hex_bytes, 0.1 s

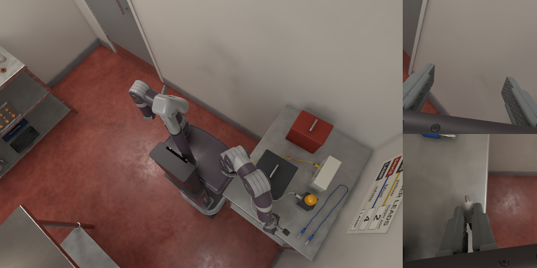R 258 1393 46, 35 92 -15, -43 1 -90, 12. L -413 1272 887, 10 25 96, 96 -28 -3, 94. Base. Camera 1451, -9 91 40, 99 10 0

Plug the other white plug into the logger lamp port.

82A7E27D17F67FB7FCFF1800800800800800800000800800800
